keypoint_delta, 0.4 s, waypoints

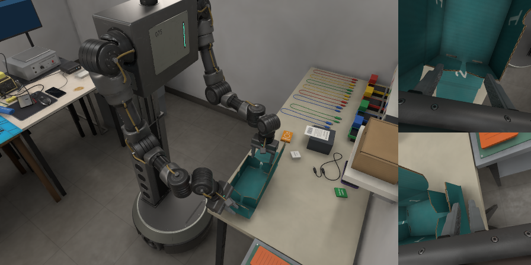R 110 899 541, 56 83 -2, -50 32 -80, 16. L 269 913 811, 1 100 -1, -85 1 53, 76. Base. Camera 997, -2 68 74, 100 2 0

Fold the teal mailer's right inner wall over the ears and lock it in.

R527501527533471532496505472 L498513502497500503505500498 B500500500
